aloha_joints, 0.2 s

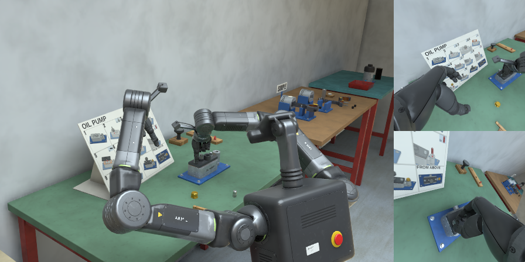R joints 141 -2 -97 72 85 -100 99, 594 53 83, 0 0 -100, 87 -50 0, 2, tips 15 34 125, 16 57 125, 6 45 63, -10 43 56, -22 42 51. L joints 3 109 69 97 115 -89 52, 457 331 260, 8 -49 -87, -99 -17 1, 70, tips 15 -4 125, 24 -89 126, 6 -89 126, -10 -40 66, -22 -39 60. Torso joints 79. Base. Camera -636 844 714, 80 -51 -33, -52 -85 5
[0.052, 1.905, 1.206, 1.686, 2.013, -1.545, 0.907, 0.73, 0.015, -0.004, 0.125, 0.024, -0.089, 0.126, 0.006, -0.089, 0.126, -0.010, -0.040, 0.066, -0.022, -0.039, 0.060, 2.466, -0.030, -1.686, 1.262, 1.486, -1.744, 1.725, 0.02, 0.015, 0.034, 0.125, 0.016, 0.057, 0.125, 0.006, 0.045, 0.063, -0.010, 0.043, 0.056, -0.022, 0.042, 0.051, 0.079, 0.000, 0.000, 0.000]

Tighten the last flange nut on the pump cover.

[0.052, 1.905, 1.206, 1.686, 2.013, -1.545, 0.906, 0.73, 0.015, -0.004, 0.125, 0.024, -0.089, 0.126, 0.006, -0.089, 0.126, -0.010, -0.041, 0.066, -0.021, -0.039, 0.059, 2.465, -0.021, -1.682, 1.272, 1.481, -1.732, 1.703, 0.01, 0.014, 0.034, 0.125, 0.015, 0.058, 0.125, 0.006, 0.045, 0.064, -0.010, 0.042, 0.056, -0.021, 0.041, 0.052, 0.079, 0.000, 0.000, 0.000]
